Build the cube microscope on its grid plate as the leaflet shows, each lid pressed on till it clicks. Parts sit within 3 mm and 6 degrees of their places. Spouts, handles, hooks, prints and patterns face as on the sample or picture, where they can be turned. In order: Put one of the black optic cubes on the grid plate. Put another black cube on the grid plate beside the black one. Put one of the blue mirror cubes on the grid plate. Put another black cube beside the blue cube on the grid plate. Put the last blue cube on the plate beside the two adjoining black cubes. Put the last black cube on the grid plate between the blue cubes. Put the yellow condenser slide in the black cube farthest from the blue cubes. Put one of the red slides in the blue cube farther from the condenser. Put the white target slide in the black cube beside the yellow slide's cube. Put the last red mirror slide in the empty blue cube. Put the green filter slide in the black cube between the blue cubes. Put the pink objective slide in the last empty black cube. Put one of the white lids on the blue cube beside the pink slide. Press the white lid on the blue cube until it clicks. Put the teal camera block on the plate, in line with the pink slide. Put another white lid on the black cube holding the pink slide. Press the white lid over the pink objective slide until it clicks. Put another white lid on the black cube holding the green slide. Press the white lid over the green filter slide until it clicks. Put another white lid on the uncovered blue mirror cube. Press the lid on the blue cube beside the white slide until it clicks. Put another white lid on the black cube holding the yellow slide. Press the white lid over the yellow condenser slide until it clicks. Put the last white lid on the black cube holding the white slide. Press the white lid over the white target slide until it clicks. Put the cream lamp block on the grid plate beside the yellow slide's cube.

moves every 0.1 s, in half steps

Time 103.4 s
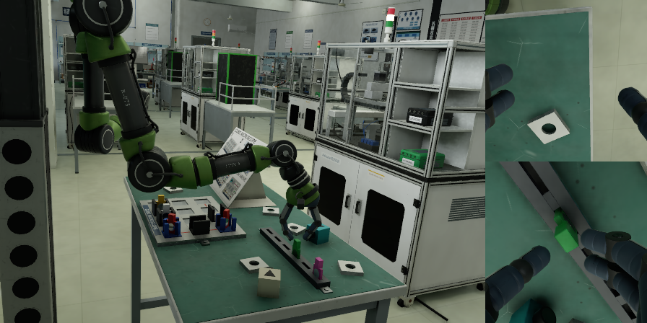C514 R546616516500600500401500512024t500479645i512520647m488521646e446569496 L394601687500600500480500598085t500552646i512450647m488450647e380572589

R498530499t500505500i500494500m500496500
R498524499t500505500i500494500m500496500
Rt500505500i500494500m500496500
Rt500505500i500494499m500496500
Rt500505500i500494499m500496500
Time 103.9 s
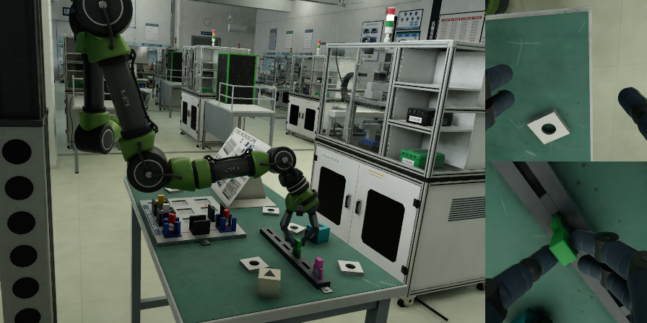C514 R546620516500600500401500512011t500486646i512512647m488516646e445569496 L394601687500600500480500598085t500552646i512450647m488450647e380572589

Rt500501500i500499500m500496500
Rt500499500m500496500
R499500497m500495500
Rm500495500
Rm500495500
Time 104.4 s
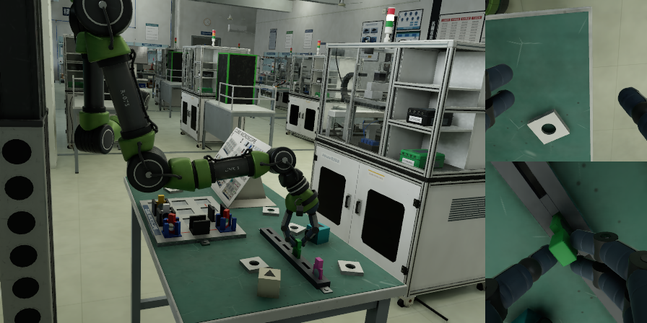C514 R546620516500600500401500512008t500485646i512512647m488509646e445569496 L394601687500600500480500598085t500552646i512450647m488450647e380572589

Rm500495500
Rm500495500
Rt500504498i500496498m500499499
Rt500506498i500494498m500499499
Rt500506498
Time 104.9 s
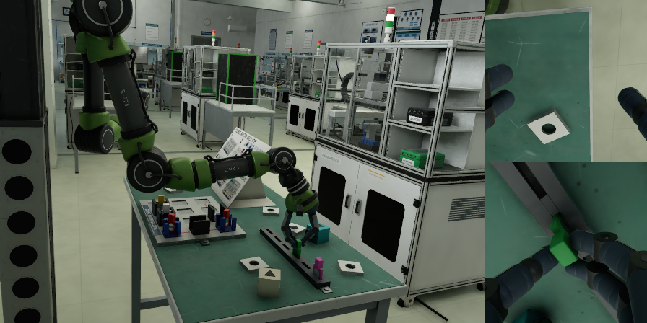C514 R546620516500600500401500512004t500487645i512511647m488505646e445569496 L394601687500600500480500598085t500552646i512450647m488450647e380572589

Rm500499499
R498496499i500494498
R498478499
R496456500
R487428506500502500500
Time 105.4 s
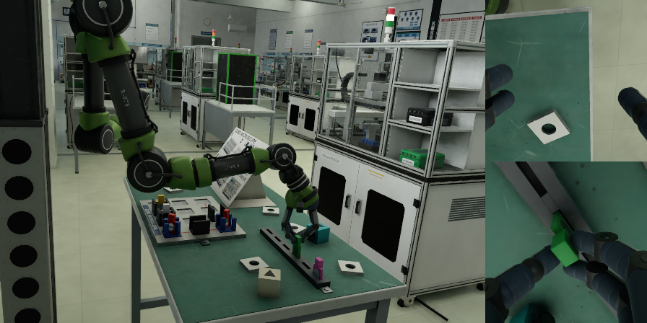C514 R546616516500600500401500512003t500488645i512512647m488504645e445569496 L394601687500600500480500598085t500552646i512450647m488450647e380572589

R471410512
R443408524499502502500
R413420539
R389440550
R376460556500502504500
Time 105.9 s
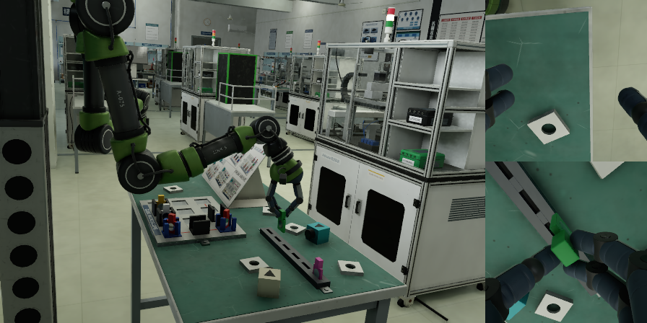C514 R532600523500600500401500513003t500488645i512512647m488504645e439570496 L394601687500600500480500598085t500552646i512450647m488450647e380572589

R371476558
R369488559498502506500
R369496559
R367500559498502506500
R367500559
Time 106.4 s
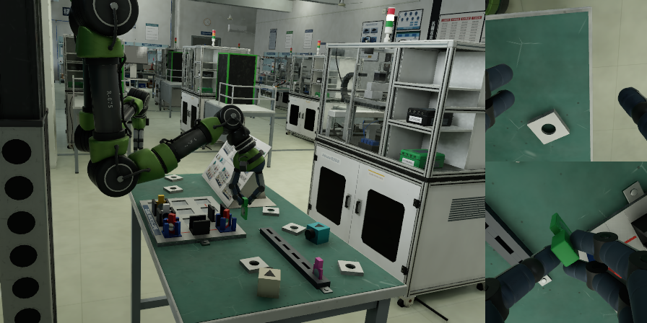C514 R506598535497600498401498515003t500488645i512512647m488504645e425572492 L394601687500600500479500598085t500552646i512450647m488450647e380572589

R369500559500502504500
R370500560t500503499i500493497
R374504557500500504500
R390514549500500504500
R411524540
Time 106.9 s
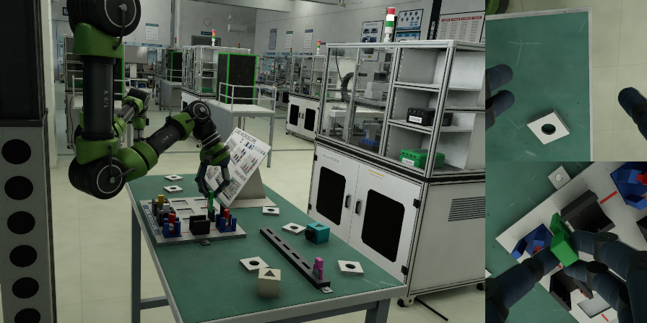C514 R481599547496600498401496515003t500488645i512511647m488504645e418572486 L394601687500600500480500598085t500552646i512450647m488450647e380572589

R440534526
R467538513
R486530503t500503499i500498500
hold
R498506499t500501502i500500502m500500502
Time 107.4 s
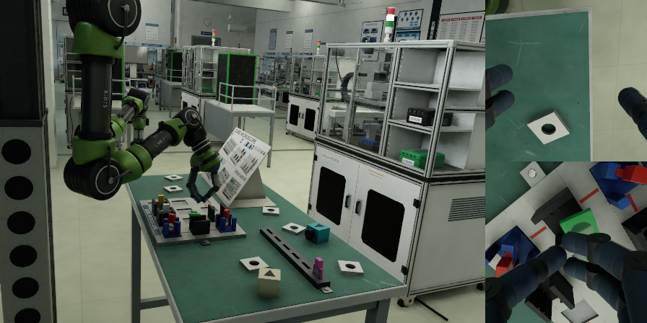C514 R475605549495600498401495515000t500492644i512506645m488504645e417572482 L394601687500600500480500598085t500552646i512450647m488450647e380572589

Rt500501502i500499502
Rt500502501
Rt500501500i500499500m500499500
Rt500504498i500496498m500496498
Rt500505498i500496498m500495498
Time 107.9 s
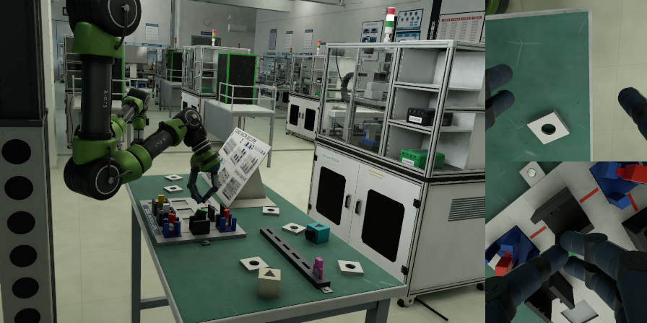C514 R475605549495600498401495515000t500494645i512504646m488504646e417572483 L394601687500600500480500598085t500552646i512450647m488450647e380572589

hold
R499494497t500503499m500497499
R499478497t500495500i500505500m500505500
R503460493500502500500t500483501i500515501m500519501
R512448475500504500500t500480501i500521501m500523501
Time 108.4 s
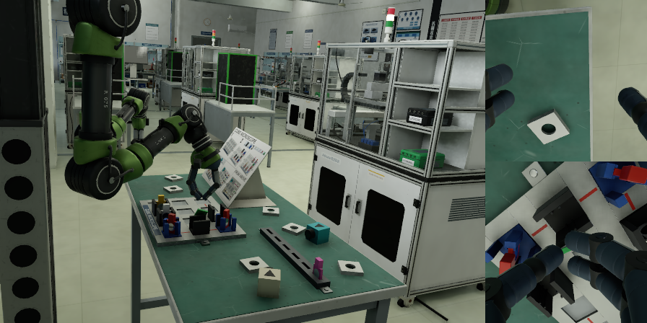C514 R476601549495600498401495516010t500485645i512511646m488512647e417572483 L394601687500600500480500598085t500552646i512450647m488450647e380572589

R525448449500506500500t500480501i500522501m500522501
R541462419501508498500i500515500m500514500
R552480396501512498500
R559492384499514497500
R562496378499516497500
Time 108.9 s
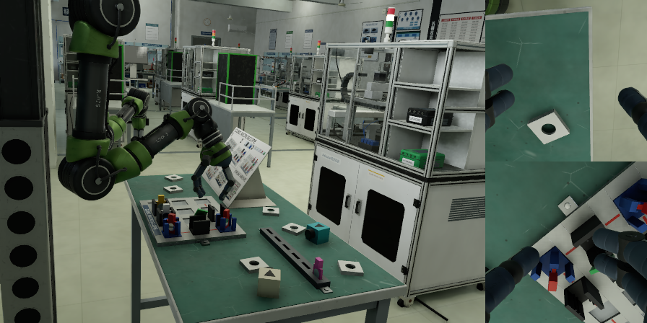C514 R485595532495600499403495523043t500469646i512530647m488530647e413571482 L394601687500600500480500598085t500552646i512450647m488450647e380572589

R562498378500518496500
R564500379500518496500
R564500379500518496500
R564500377500518496500
R564500377500518496500
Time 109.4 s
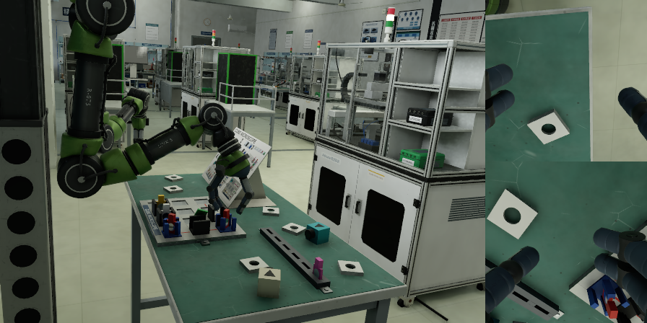C514 R498595507497600500406497535044t500469646i512530647m488530647e409571485 L394601687500600500480500598085t500552646i512450647m488450647e380572589

R564500377500518496500
R564500379500518496500
R563500381498516495500
R556506391497514497500
R549514405497510497500
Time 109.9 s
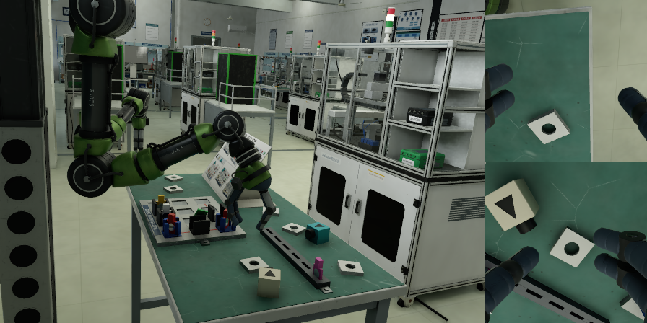C514 R511596484499600500411499545044t500469646i512530647m488530647e415572490 L394601687500600500480500598085t500552646i512450647m488450647e380572589

R536528431499508497500
R523534453
R512526475
hold
hold
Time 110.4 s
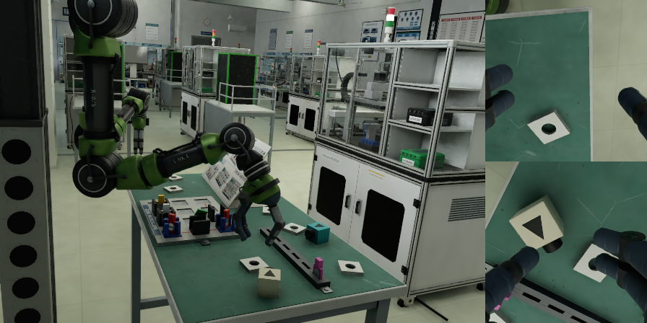C514 R515601476500600500412500547044t500469646i512530647m488530647e418572491 L394601687500600500480500598085t500552646i512450647m488450647e380572589

hold
L500500496t500499500
L510500480499504497500t500491500i500509500m500508500
L526498461497508497500t500488500i500511500m500511500
L546498439494514493500t500488500i500511500m500511500
L563500418489518489500t500489500i500511500m500511500
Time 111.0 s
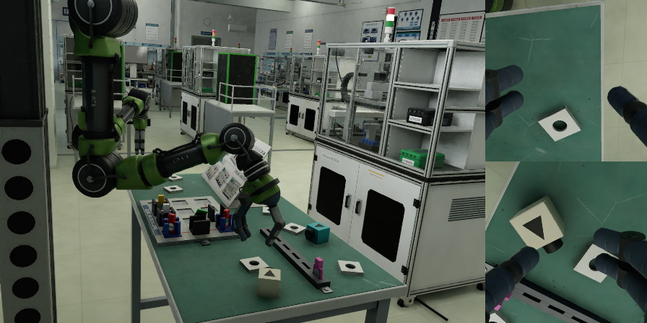C514 R515601476500600500412500547044t500469646i512530647m488530647e418572491 L397601682501600499483501599065t500541646i512459647m488459647e379572586

L583500400486526486500t500497500i500503500m500502500
L599500387483532483500t500498500i500503500m500503500
L608500380480538481500t500497499i500502499m500502499
L614498377478542480500t500492499i500506499m500507499
L614498376478544480500t500499500i500501500m500502500
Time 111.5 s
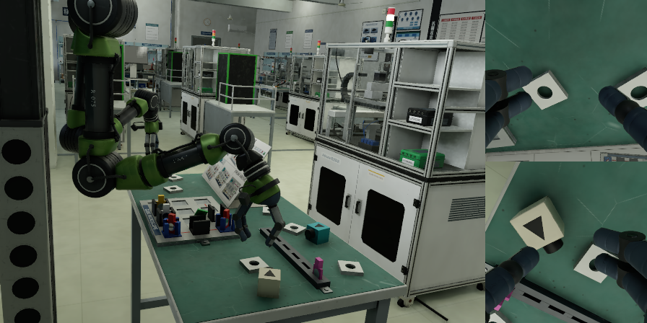C514 R515601476500600500412500547044t500469646i512530647m488530647e418572491 L417601660510599487506513599051t500534645i512466646m488466646e373571577

L613500373478544480500t500494500i500505500m500505500
L610500370478542480500t500502500i500500501m500500501
L606500366478542480500t500501500
L599500361480542481500i500499500m500499500
L594500357480544479500
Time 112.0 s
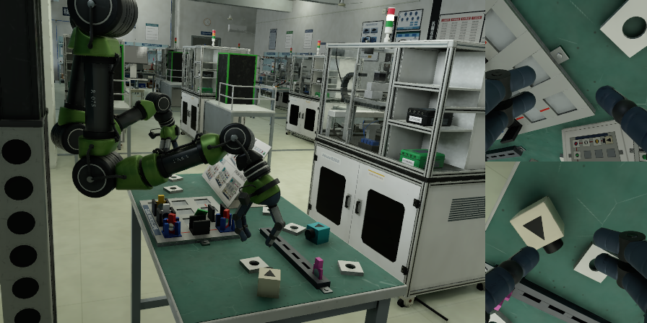C514 R515601476500600500412500547044t500469646i512530647m488530647e418572491 L440601633515594469537524590048t500533645i512468647m488468647e365570578

L587500352481544477500
L582500350479544477500
L574500347478544474500
L571500343474544473500
L568500342473544472500
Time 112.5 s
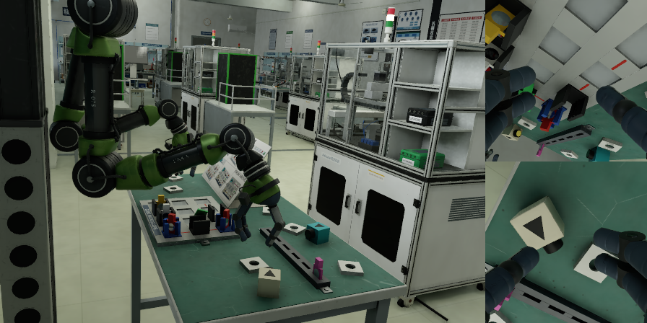C514 R515601476500600500412500547044t500469646i512530647m488530647e418572491 L457601603517586452566526571048t500533645i512468647m488468647e359569583

L566502341470544473500
L566506346470542473500
L564514351471538475500
L556530370474532479500
L547544394478526485500
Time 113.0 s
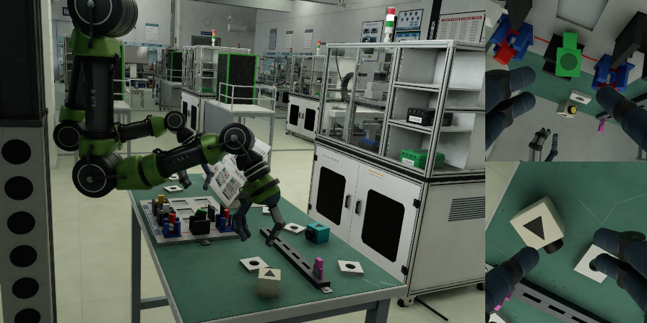C514 R515601476500600500412500547044t500469646i512530647m488530647e418572491 L470603572514573433587524544048t500533645i512468647m488468647e362570590

L533556429483520489500
L518558460488514491500
L509544482
hold
L501508498
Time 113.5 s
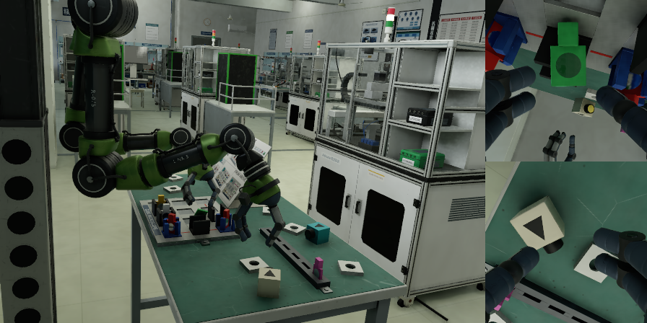C514 R515601476500600500412500547044t500469646i512530647m488530647e418572491 L474612562510566426592523533048t500533645i512468647m488468647e366571592

hold
hold
hold
L499510491497500501500t500498500i500501500m500502500
L499522480t500494499i500505499m500505499
L500530474496500500500t500498500i500502500m500502500
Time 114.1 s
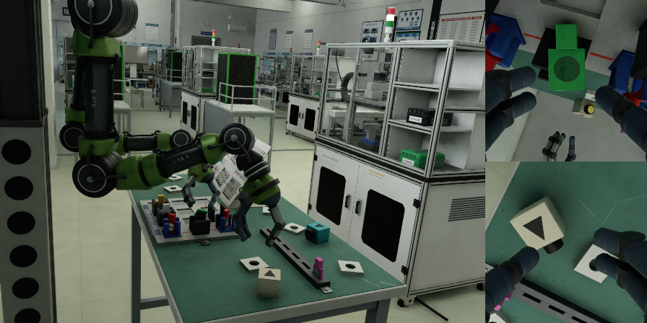C514 R515601476500600500412500547044t500469646i512530647m488530647e418572491 L474614561510566425592523533045t500531645i512469646m488469647e366571592

L500530474497500501500t500494499i500506499m500506499
L500524478497500501500t500502501i500499501m500499501
L500518485
L499510491
Li500499500m500499500
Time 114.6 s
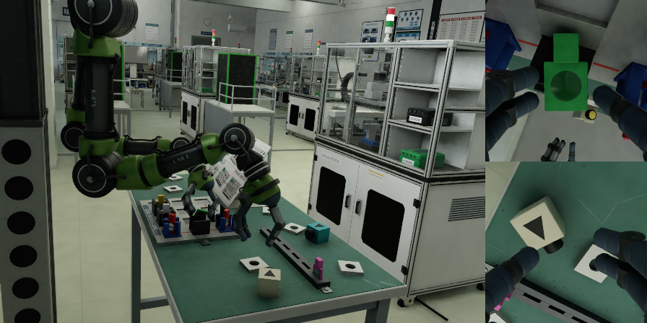C514 R515601476500600500412500547044t500469646i512530647m488530647e418572491 L475619557510564424591524532044t500531646i512470647m488470647e367571593

hold
hold
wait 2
Lt500495500i500505500m500506500
hold
Lt500495500i500505500m500506500
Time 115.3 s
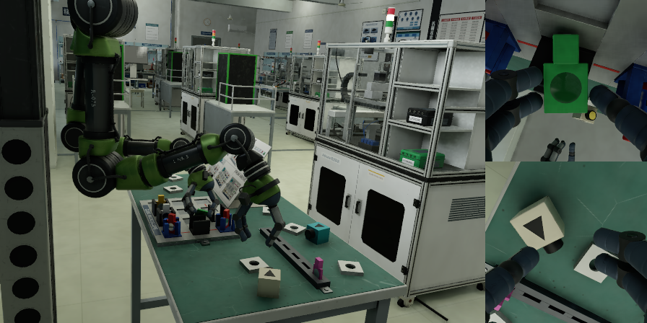C514 R515601476500600500412500547044t500469646i512530647m488530647e418572491 L475619557510564424591524532036t500527646i512474647m488475647e367571593

Lt500495500i500505500m500506500
Lt500495500i500505500m500506500
Lt500499500i500501500m500506500
Lt500497499i500503499m500503499
Lt500493498i500505498m500504498
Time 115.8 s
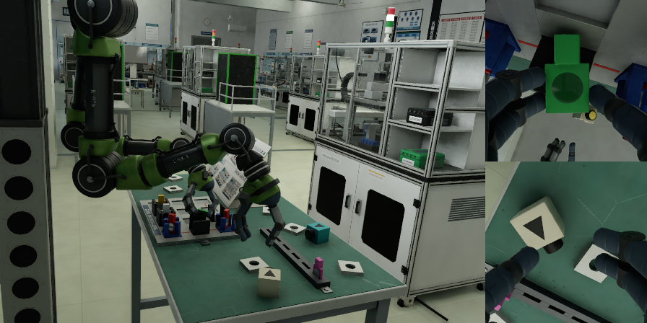C514 R515601476500600500412500547044t500469646i512530647m488530647e418572491 L475619557510564424591524532032t500526646i512476647m488478647e367571593

Lt500492497m500504498
Lt500492498i500506499m500506498
hold
hold
hold
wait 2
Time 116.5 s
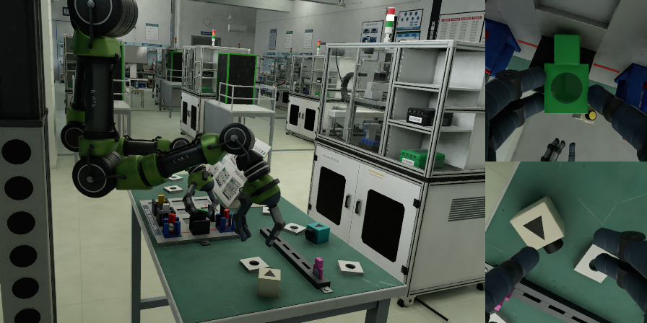C514 R515601476500600500412500547044t500469646i512530647m488530647e418572491 L475619557510564424591524532031t500524645i512476647m488478647e367571593

Rt500505500i500495500m500494500 L497476503
L495454502500496500500
Rt500502500i500499500m500498500 L495436502506482496500
Rt500506498i500496499m500496499 L494432498514464493500
Rt500501500i500498500m500499500 L498440495516444493500
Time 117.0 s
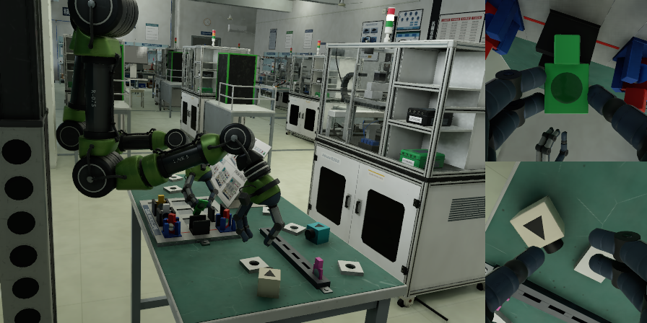C514 R515601476500600500412500547033t500475645i512525646m488525647e418572491 L474610557519568429587521544031t500525645i512476647m488478647e363571593

L499450491515430495500
L506458490505422504500
L514462491495416513500
L520468493483418527500
L522474494470424538500
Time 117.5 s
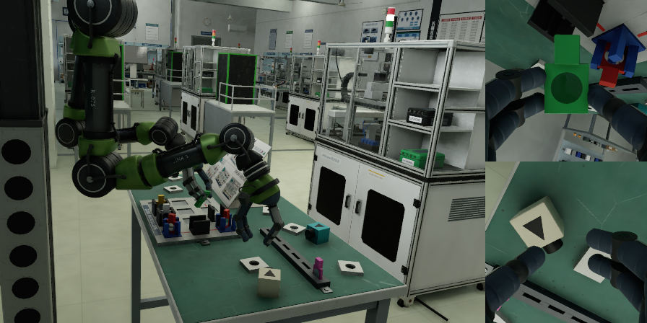C514 R515601476500600500412500547033t500474646i512524647m488525647e418572491 L477603556546571447550529582031t500524645i512476647m488478647e361570600

R498500499 L520480493460436546500
L520484493451446552500
L517486494445458558500
L517490494440466558500
L517490496436472558500
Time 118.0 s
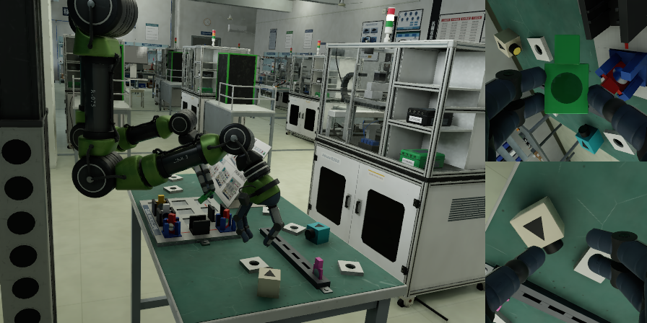C514 R515601476500600500412500547033t500474646i512524647m488525647e418572491 L481600554540567437504568574031t500524645i512476647m488478647e375572594

R497496501500502500500 L519492497432476557500
R497478503502504501500 L519494497430478556500
R495456507506506502500 L517494496429480553500
R492428520511510504500 L517496494427478553500
R486410540517516505500 L517496494426476550500
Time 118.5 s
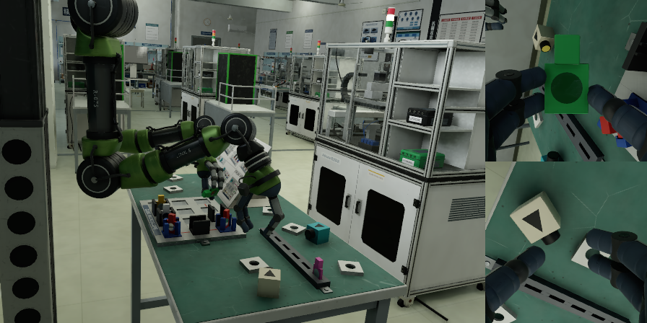C514 R515594478499600504414497551033t500474646i512524647m488525647e420572490 L485599552530543415464588531031t500524645i512476647m488478647e388572593

R477406568523524507500 L517498494426472546500
R467412592529530507500 L516498493426468544500
R460428611534534507500 L516500491428462540500
R455444622536534506500 L515500489429454536500
R454460630536536506500 L519500486435446528500
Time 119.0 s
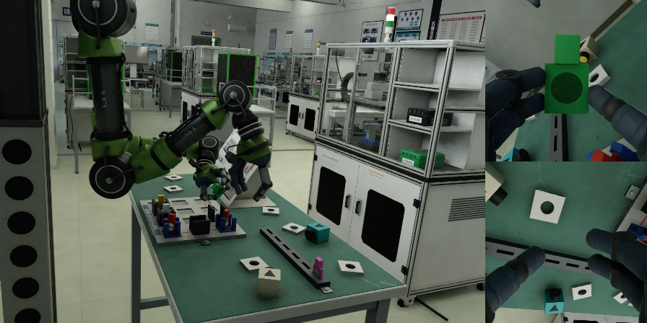C514 R508579498498597525427482566033t500474646i512524647m488525647e427572491 L489598550545508411439575475031t500524645i512476647m488478647e390572594

R454472632537536504500 L520500482441436524500
R452482636537536504500 L523500481453434516500
R451490638536534501500 L523498481466436510500
R454500632532530500500 L517498490481454505500
R458508621529524499500 L509498495
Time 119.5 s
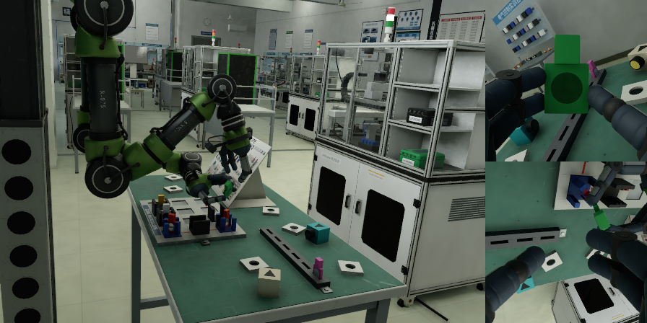C514 R500575526506588546444465575033t500474646i512524647m488525647e423572490 L494598547577492436451557434031t500524645i512476647m488478647e377572593

R467524592522518500500
R477536562515512500500 L501500498498496499500
R487532533 L499498497
hold
R494508504 L496498499
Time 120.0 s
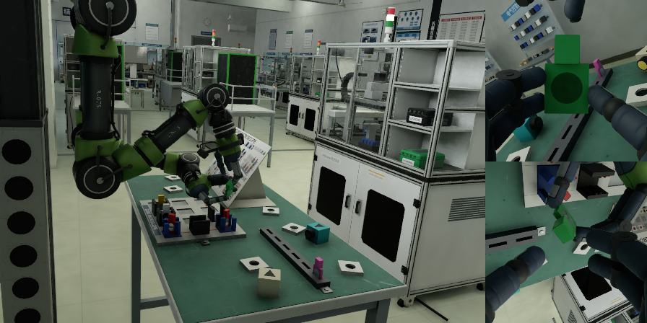C514 R496580536509584553449459575033t500474646i512524647m488525647e417572488 L495598547578491439453556432031t500524645i512476647m488478647e375572593

hold
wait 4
R497498501
hold
hold
hold
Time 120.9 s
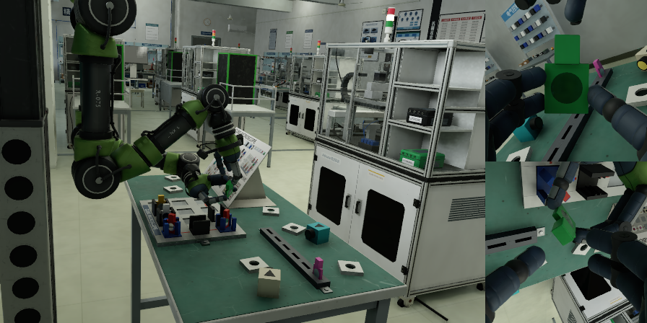C514 R496581537509584553449458575033t500474646i512524647m488525647e416572487 L495598547578491439453557432031t500524645i512476647m488478647e375572593

R503512508503496503500t500504500i500497500m500496500
R507524514504494506500t500506500i500495500m500494500
R508534518504492506500t500506500i500495500
R505536519505494504500t500506500i500495500m500494500
R502530516t500506500i500495500m500494500
